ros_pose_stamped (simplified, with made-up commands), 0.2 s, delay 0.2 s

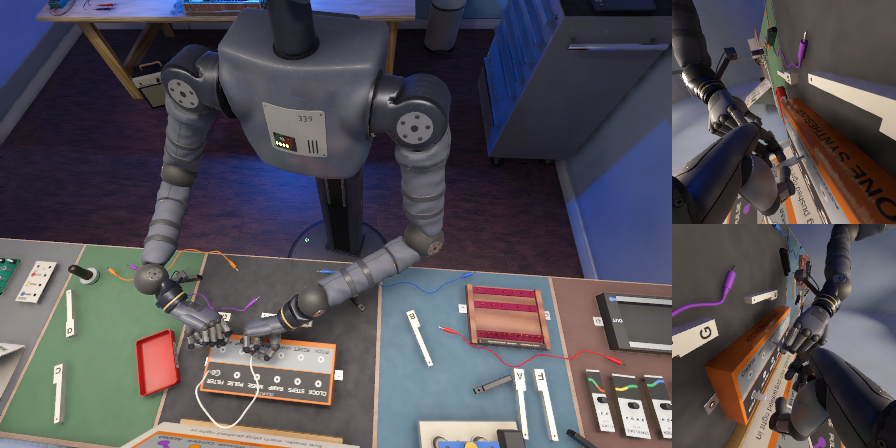R 538 -146 103, 76 28 -58, -33 95 2, 15, tips 17 25 106, 17 68 108, 6 43 74, -10 41 65, -21 39 59. L 529 -42 75, 87 -9 -48, 8 100 -3, 0, tips 18 -35 107, 19 -55 107, 7 -45 62, -10 -43 56, -22 -42 51. Base. Camera 541 228 944, -43 -18 -88, -26 96 -6
right_pose: {position: {x: 0.5381, y: -0.1457, z: 0.1032}, orientation: {x: -0.142, y: 0.879, z: 0.086, w: 0.448}}
right_gripper: {position: 0.0151}
right_thumb: {thumb_x: 0.0174, thumb_y: 0.0255, thumb_z: 0.1063}
right_index: {index_x: 0.0172, index_y: 0.0679, index_z: 0.1081}
right_middle: {middle_x: 0.0063, middle_y: 0.0432, middle_z: 0.0743}
right_ring: {ring_x: -0.0099, ring_y: 0.0406, ring_z: 0.0655}
right_little: {little_x: -0.0214, little_y: 0.0390, little_z: 0.0593}
left_pose: {position: {x: 0.5291, y: -0.0418, z: 0.0748}, orientation: {x: 0.028, y: 0.860, z: -0.033, w: 0.509}}
left_gripper: {position: 0.0000}
left_thumb: {thumb_x: 0.0180, thumb_y: -0.0352, thumb_z: 0.1067}
left_index: {index_x: 0.0192, index_y: -0.0548, index_z: 0.1065}
left_middle: {middle_x: 0.0066, middle_y: -0.0449, middle_z: 0.0624}
left_ring: {ring_x: -0.0100, ring_y: -0.0430, ring_z: 0.0557}
left_little: {little_x: -0.0217, little_y: -0.0415, little_z: 0.0508}
base: {forward: 0.0000, left: 0.0000, turn_left: 0.000}

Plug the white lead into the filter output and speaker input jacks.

right_pose: {position: {x: 0.5378, y: -0.1456, z: 0.1033}, orientation: {x: -0.142, y: 0.879, z: 0.086, w: 0.448}}
right_gripper: {position: 0.0149}
right_index: {index_x: 0.0174, index_y: 0.0688, index_z: 0.1081}
right_middle: {middle_x: 0.0063, middle_y: 0.0434, middle_z: 0.0737}
right_ring: {ring_x: -0.0100, ring_y: 0.0406, ring_z: 0.0657}
right_little: {little_x: -0.0211, little_y: 0.0390, little_z: 0.0593}
left_pose: {position: {x: 0.5220, y: -0.0409, z: 0.0727}, orientation: {x: 0.028, y: 0.860, z: -0.032, w: 0.508}}
left_thumb: {thumb_x: 0.0188, thumb_y: -0.0480, thumb_z: 0.1006}
left_index: {index_x: 0.0218, index_y: -0.0419, index_z: 0.0971}
left_ring: {ring_x: -0.0102, ring_y: -0.0424, ring_z: 0.0562}
left_little: {little_x: -0.0213, little_y: -0.0415, little_z: 0.0508}
